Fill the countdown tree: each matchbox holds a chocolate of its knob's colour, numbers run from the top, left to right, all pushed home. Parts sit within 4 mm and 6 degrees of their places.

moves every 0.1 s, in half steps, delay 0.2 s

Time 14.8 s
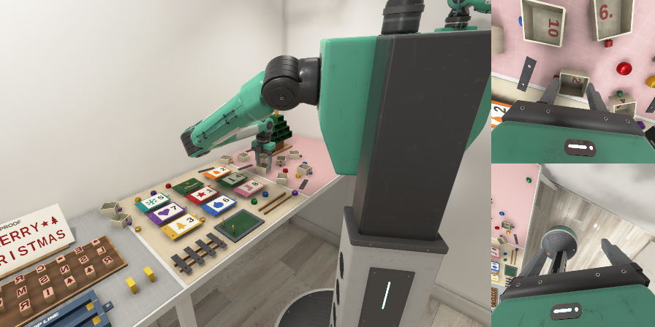C526 R681532500500600500598500479110e736492426 L517640538500600500581500441054e452579470

L498462499500486500500
L498486499500476500500
L498500499500468500500
L498500499500464500500
L498500499501462498500
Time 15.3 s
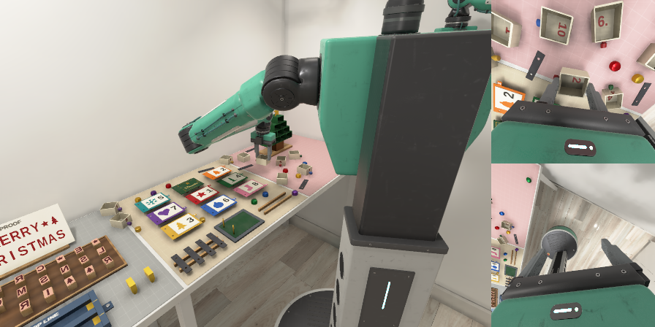C526 R681532500500600500598500479110e736492426 L517631538500600500588500452054e451577471

L500500497503462500500
L500500497502462501500
L500498500500462500500
L500500500500462500500
L498500499500462500500
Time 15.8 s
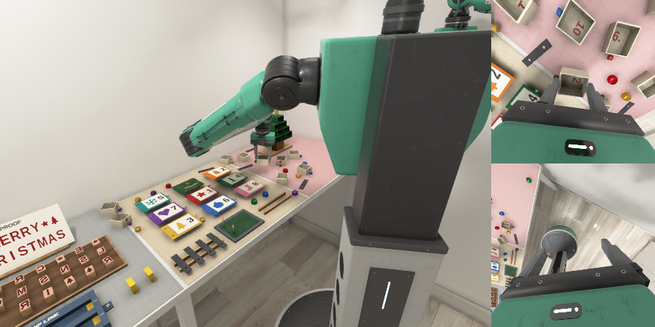C526 R681532500500600500598500479110e736492426 L516631538500600500599500487054e453580469

L498500499500462500500
L500500497500462500500
L500500497502462501500
L500500497502464501500
L498498499500464500500e506506499
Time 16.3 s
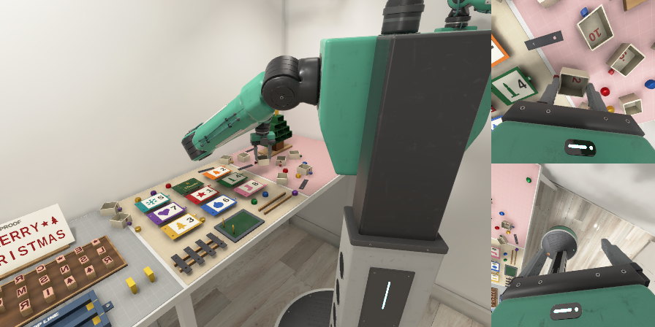C526 R681532500500600500598500479110e736492426 L516632538500600500597500523054e454583468

L498498499501462498500
L498500499501462498500
L500502497500462500500
L500500500502462501500
L501500498502462501500
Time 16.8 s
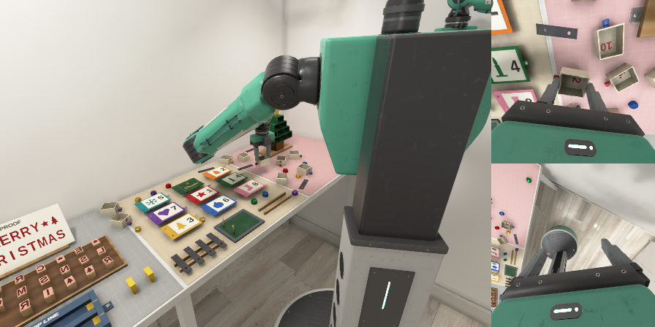C526 R681532500500600500598500479110e736492426 L516632538500600500583500556054e456586466

L500498497500462500500
L498498499500462500500
L498500499500462500500
L498500499502462501500
L500500497502464501500
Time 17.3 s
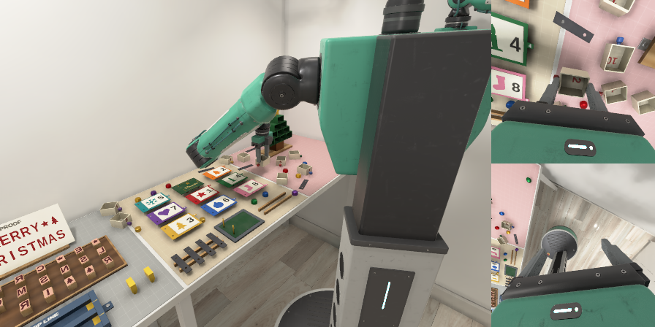C526 R681532500500600500598500479110e736492426 L516632538500600500557500582054e458590465

L501500498500466500500
L500500500500474500500
L498502499500484500500
L500512497500492500500
L500524497
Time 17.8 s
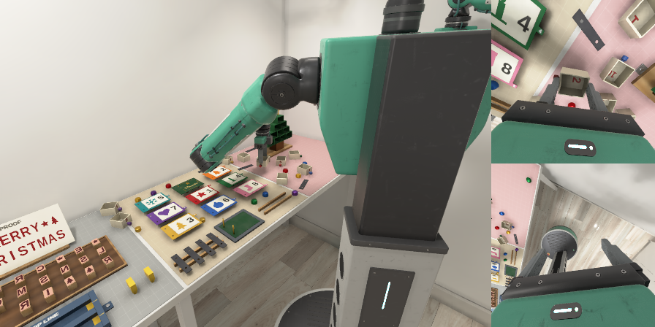C526 R681532500500600500598500479110e736492426 L516633538500600500532500595054e461593464

L500532497
L500534497
L498528499
L500516500
L501506498
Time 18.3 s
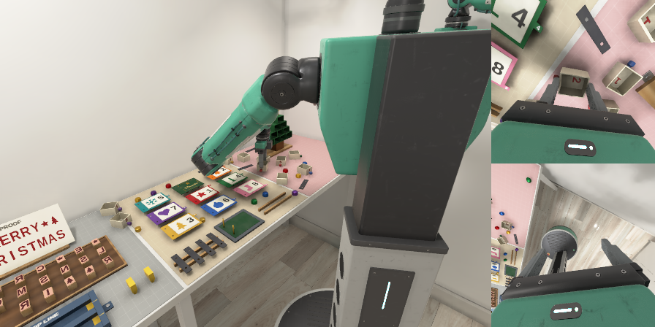C526 R681532500500600500598500479110e736492426 L516641538500600499529501596054e462595462

L500502497
hold
hold
L498500499500500500514
hold
hold
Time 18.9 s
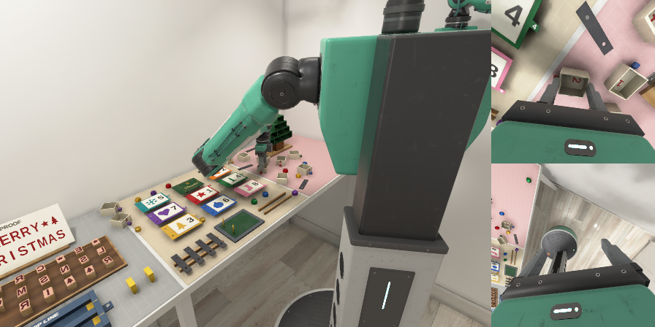C526 R681532500500600500598500479110e736492426 L516642538500600500529500596058e462596462

hold
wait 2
L500484497e494492505
L501466498
L510450497
L525448493501500498476
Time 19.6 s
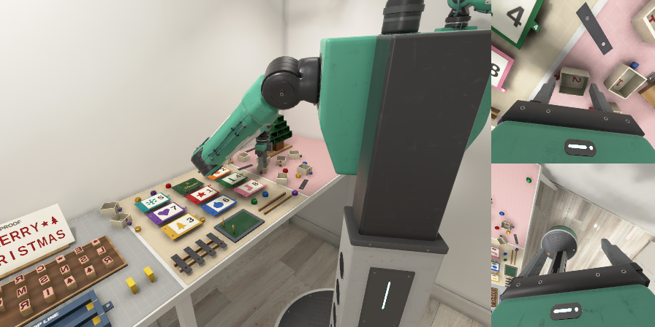C526 R681532500500600500598500479110e736492426 L516639538500600500529500596068e461594463

L551470488
L576498481
L590514479
L586516481
L567512487
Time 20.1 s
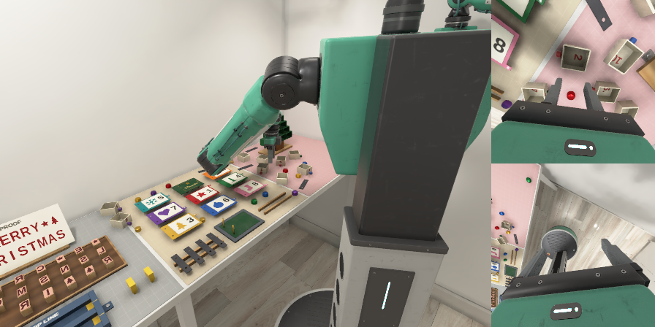C526 R681532500500600500598500479110e736492426 L531634535500600500529500596044e470599467

L543508489
L518504493
hold
L498498499
hold
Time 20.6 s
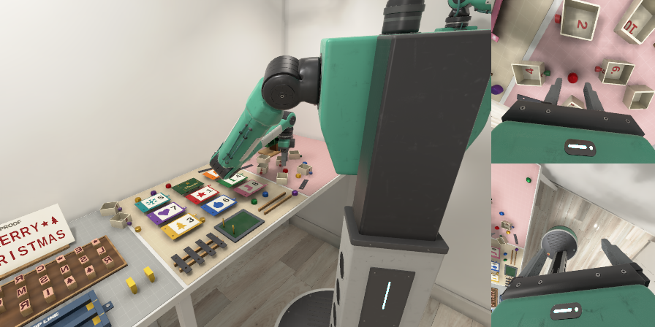C526 R681532500500600500598500479110e736492426 L542636533500600500529500596044e477602468

L501500498
L504512498
L505526496
L504536495e502504497
L502540497
L498532499
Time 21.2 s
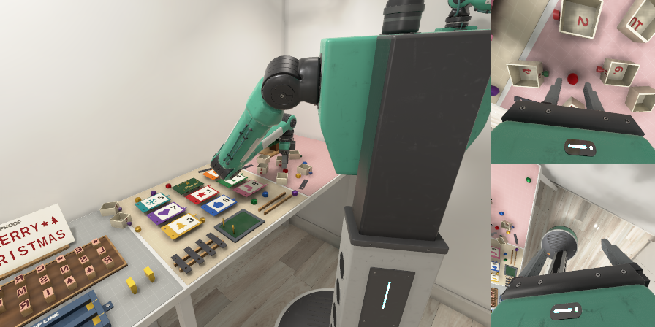C526 R682532500500600500598500479110e736492426 L543641533500600500529500596044e477603468

L500520497
L500510497
hold
hold
L498498499502502501479
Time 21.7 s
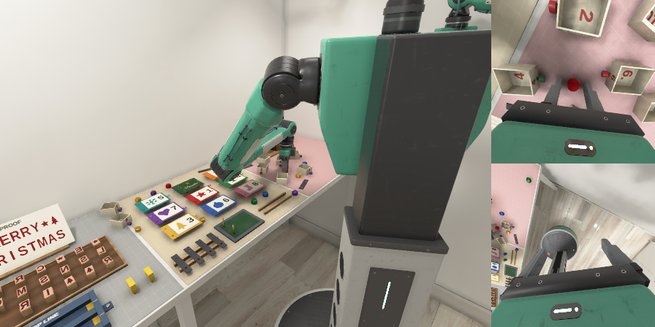C526 R682532500500600500598500479110e736492426 L543647532500600500529500596044e477604466

hold
L500498500500500500500
hold
hold
hold
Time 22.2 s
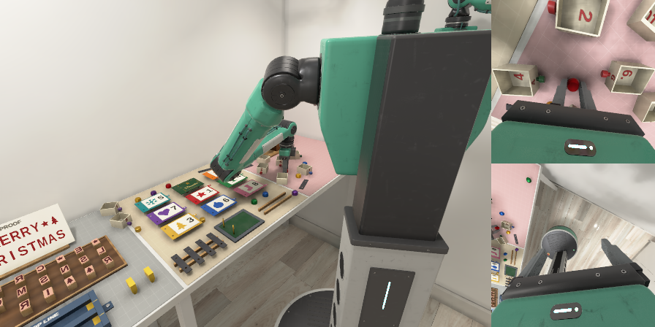C526 R682532500500600500598500479110e736492426 L543647533500600500529500596025e477604466

L498484499
L498466499
L499442502
L499430512e493474537
L496448539500496500500e493462554
L492476568500494500500e510470554
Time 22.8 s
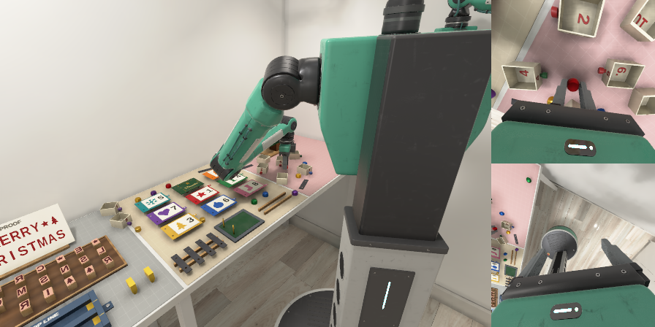C526 R682532500500600500598500479110e736492426 L543638533500600500529500596025e476601470

L491498583498492499500e529482549
L491508583498492499500
L493508564
L496506539502498501500
L497502518
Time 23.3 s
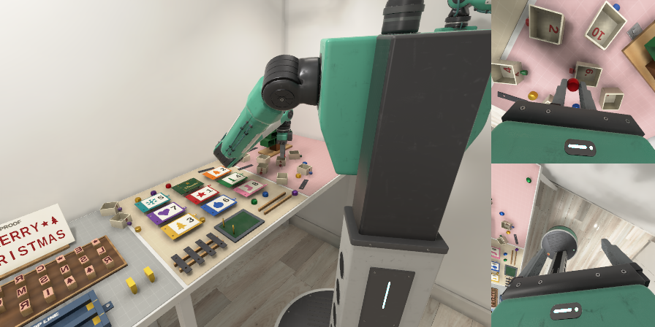C526 R682532500500600500598500479110e736492426 L541634552500600499524501597025e482596483

hold
hold
hold
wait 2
L497512500501498498500
L496526502501496498500
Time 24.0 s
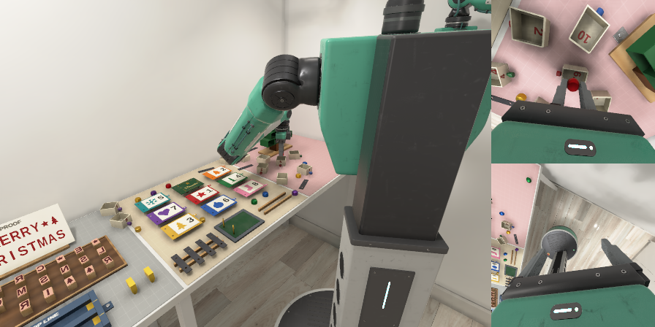C526 R682532500500600500598500479110e736492426 L541635556500600500523500597025e483595484

L497540500
L500544500
L500536497
L500522497500500500504
hold
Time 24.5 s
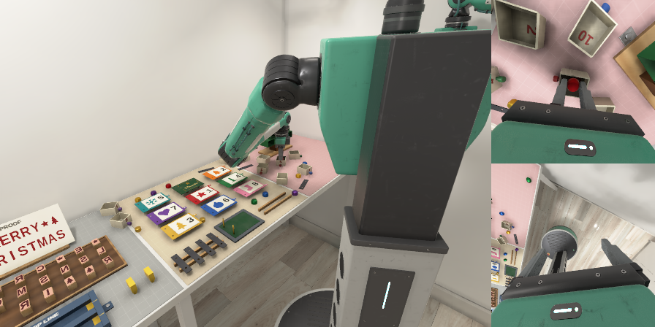C526 R682532500500600500598500479110e736492426 L541643557500600500521500598025e484598482

L498500499
hold
hold
hold
L498482499
L501462498
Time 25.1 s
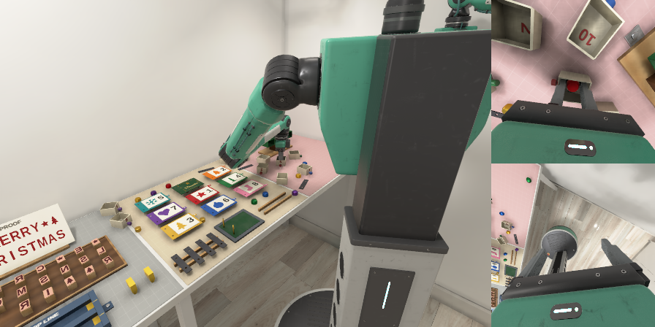C526 R682532500500600500598500479110e736492426 L541646557500600500521500598029e484598481

L506436499
L514424501500502500515e504480528
L546444504500514503500e526482539
L580478506501526506500
L599498511501534506500
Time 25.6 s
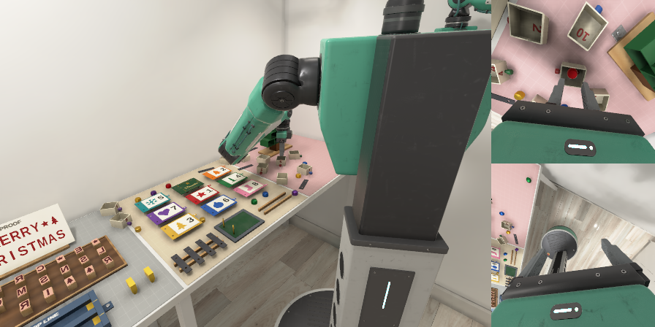C526 R681532499500600500598500479110e736492426 L545632557500600500526500597044e486595487

L606502511502536504500
L606504511504536505500
L606504511504536505500
L606504511504536505500
L606504511505536504500e585478533
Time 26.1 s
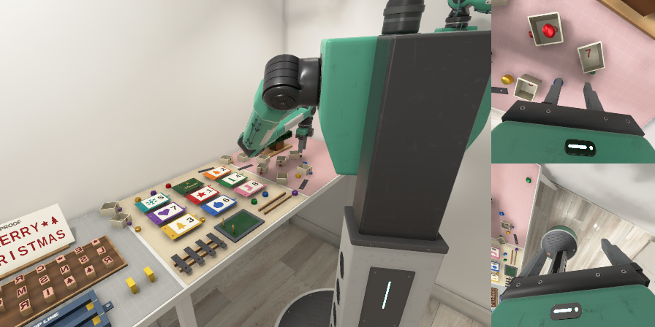C526 R682532500500600500598500479110e736492426 L574633560494600503556500583044e507593497

L608504512505536504500e586474528
L606504511505536504500e592472523
L606504511505534504500e594472517
L608504512506534502500e597468514
L608504512504536501500
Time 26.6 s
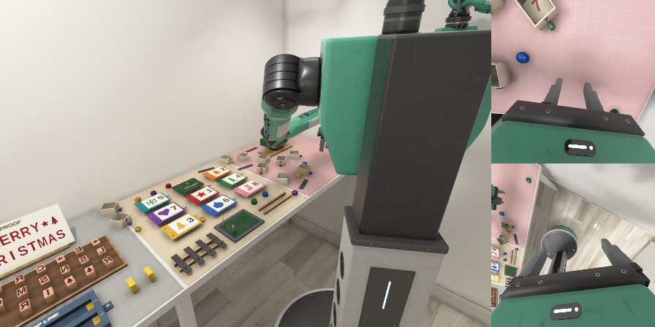C526 R682532500500600500598500479110e736492426 L601634564492599509578501562044e526588503

L606502511504536501500
L603504511507536500500
L599504511507534500500
L574502507504524501500
L546498504503516500500
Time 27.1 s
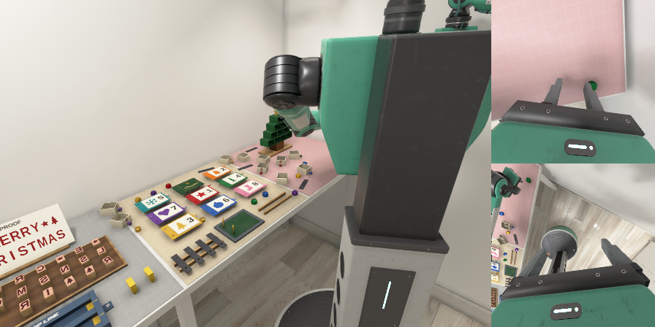C526 R682532500500600500598500479110e736492426 L633636567494598517595501530044e559576504

L519498501
L503498500501502498500
L497498498
hold
L498500499
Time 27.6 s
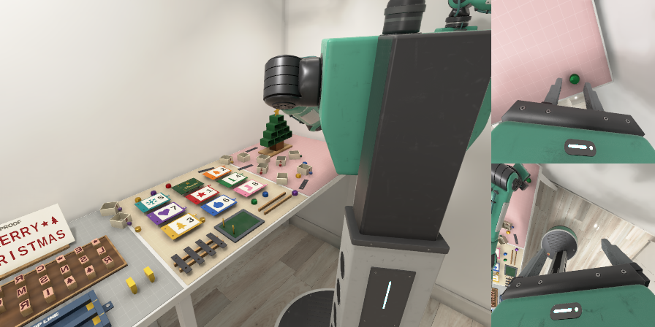C526 R682532500500600500598500479110e736492426 L640636568495598519597500523044e567572502

L500510503
L504520505
L502532504
L498538499
L495532496
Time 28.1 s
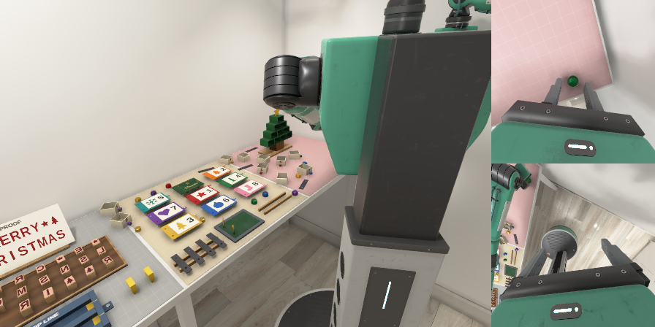C526 R682532500500600500598500479110e736492426 L641640569495598518597500523044e570571501

L496518495
L495506496
L497500498
hold
L498496496500500500479
